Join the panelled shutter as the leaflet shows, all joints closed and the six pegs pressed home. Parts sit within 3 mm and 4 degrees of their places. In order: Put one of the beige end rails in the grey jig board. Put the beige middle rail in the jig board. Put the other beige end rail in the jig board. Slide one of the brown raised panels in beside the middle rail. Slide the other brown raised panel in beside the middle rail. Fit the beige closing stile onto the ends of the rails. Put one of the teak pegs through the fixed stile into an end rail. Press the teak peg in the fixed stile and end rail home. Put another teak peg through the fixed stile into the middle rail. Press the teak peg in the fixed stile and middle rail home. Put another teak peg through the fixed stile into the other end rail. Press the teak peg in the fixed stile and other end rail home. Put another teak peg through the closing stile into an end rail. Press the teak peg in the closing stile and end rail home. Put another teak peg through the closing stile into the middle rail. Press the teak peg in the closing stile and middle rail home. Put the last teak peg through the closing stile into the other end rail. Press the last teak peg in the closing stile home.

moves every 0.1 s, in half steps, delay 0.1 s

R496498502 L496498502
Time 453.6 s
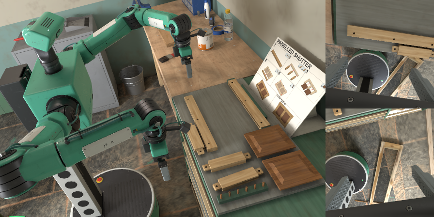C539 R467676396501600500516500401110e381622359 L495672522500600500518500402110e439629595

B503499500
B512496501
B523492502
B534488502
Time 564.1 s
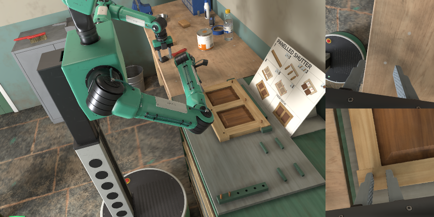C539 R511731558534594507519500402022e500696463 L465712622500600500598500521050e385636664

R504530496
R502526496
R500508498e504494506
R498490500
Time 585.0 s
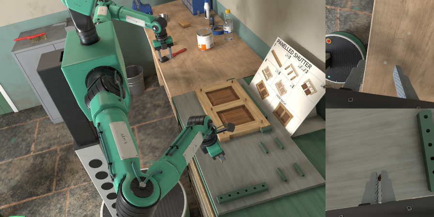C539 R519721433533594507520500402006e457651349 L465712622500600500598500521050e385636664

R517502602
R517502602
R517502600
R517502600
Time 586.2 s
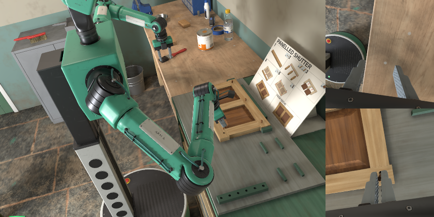C539 R528722477533594507520500402006e490681384 L465712622500600500598500521050e385636664

hold
hold
R496498496
hold
hold
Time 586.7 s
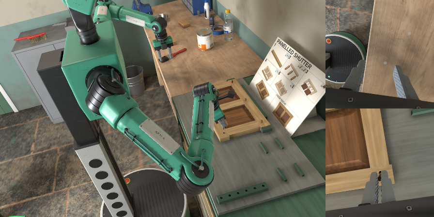C539 R528722477533594507520500402006e490681383 L465712622500600500598500521050e385636664

R500500498
R500502498
R500514500
R500528502502500498500
R498530502
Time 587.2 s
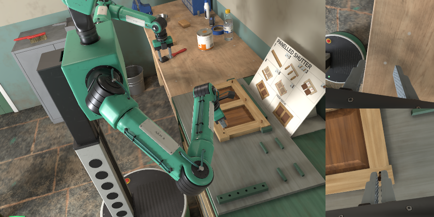C539 R528723477533594507519500402006e489681383 L465712622500600500598500521050e385636664

R498524498
R498524498
R498526498500500500516
R498516500
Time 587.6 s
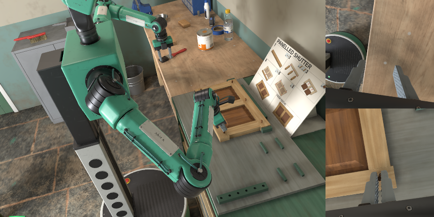C539 R528730478534594507519501402006e487684383 L465712622500600500598500521050e385636664

hold
hold
R498496496
R498488494
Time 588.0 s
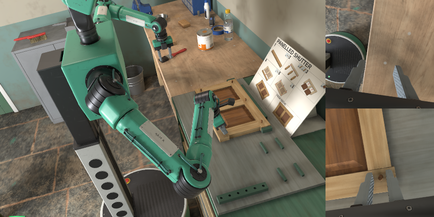C539 R528732478534594507520501402022e487685384 L465712622500600500598500521050e385636664

R500482490
R500486482
R498494474
R498506480
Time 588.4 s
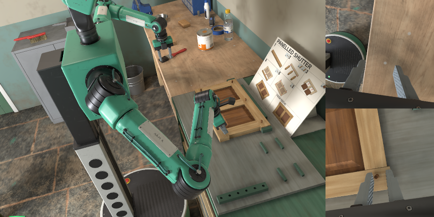C539 R528729475534594507519501402022e486683382 L465712622500600500598500521050e385636664

R500514492
R502524498
R502530500
R502532498
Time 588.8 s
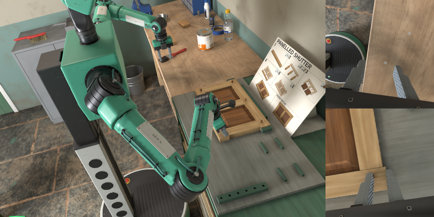C539 R529731474535593508520501402022e485683380 L465711622500600500598500521050e385636664

R502528496
R500508496e508498504
R496490500e514494508
R496488514
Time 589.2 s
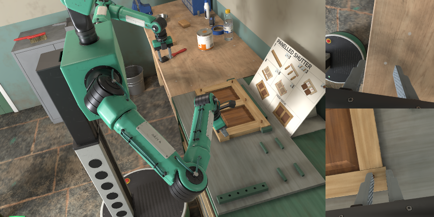C539 R529731474534594508520501402022e485682380 L465712622500600500598500521050e386636664

R494492524
R494508518
R498520506
R500520500
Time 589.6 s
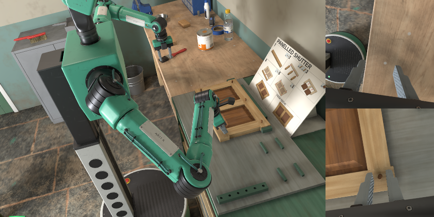C539 R528731478534594507520500402022e487684383 L465712622500600500598500521050e385636664

hold
R500502498
R498500498500500500478
hold
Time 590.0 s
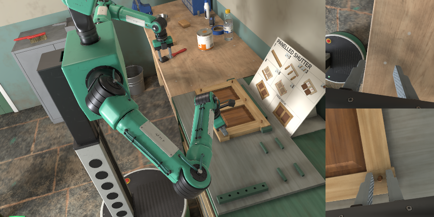C539 R529734478534594507519501402022e487685384 L465712622500600500598500521050e385636664

R498498498
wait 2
R498496498
R498492498
hold
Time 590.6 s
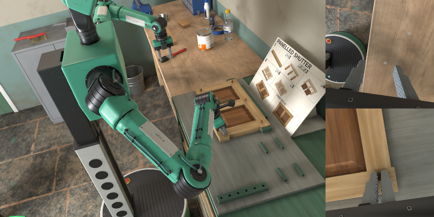C539 R528734478534594507520501402006e487685384 L465712622500600500598500521050e385636664

hold
hold
R500498498
R500502498500500500516
hold
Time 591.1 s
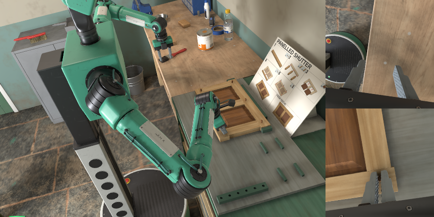C539 R529733478533594507519501402006e487685384 L465712622500600500598500521050e385636664

hold
hold
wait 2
R498466498
R498432496500500500538
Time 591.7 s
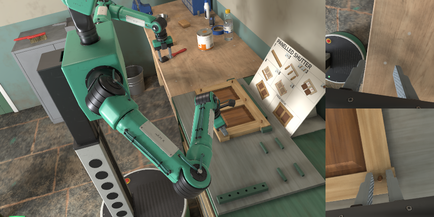C539 R528733478533594507520500402022e487685384 L465712622500600500598500521050e385636664

R494418482
R490422462e500456466
R483438434e479446444
R479452412
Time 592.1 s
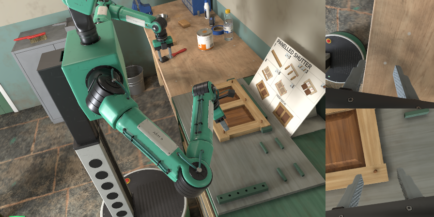C539 R527716472534594507520501402060e488678380 L465712622500600500598500521050e385636664

R475460402
R475462400
R475464400
R475464404
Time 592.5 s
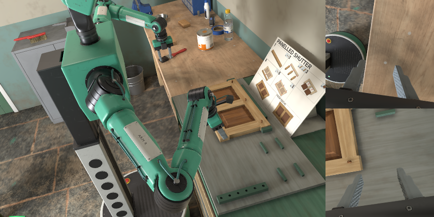C539 R523708454534594507520501402060e475664362 L465712622500600500598500521050e385636664

R479468420
R483476438
R492488466
hold
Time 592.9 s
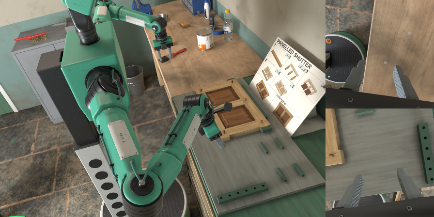C539 R518701435534594507520500402060e458647349 L465712622500600500598500521050e385636664

hold
hold
R496498498
R496498498
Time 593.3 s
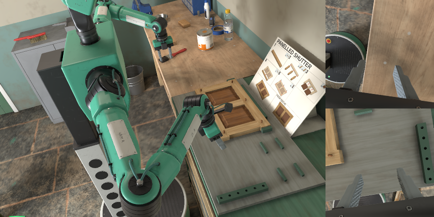C539 R518701435534594507520500402060e457646348 L466712622500600500598500521050e386636664

hold
hold
hold
hold
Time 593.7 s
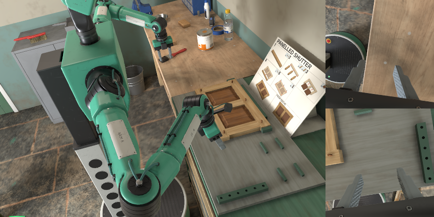C539 R518701435534594507520500402060e457646348 L465712622500600500598500521050e385636664

hold
hold
hold
hold
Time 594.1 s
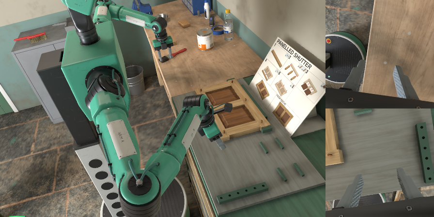C539 R518701435534594507520500402060e457646348 L465712622500600500598500521050e385636664

done
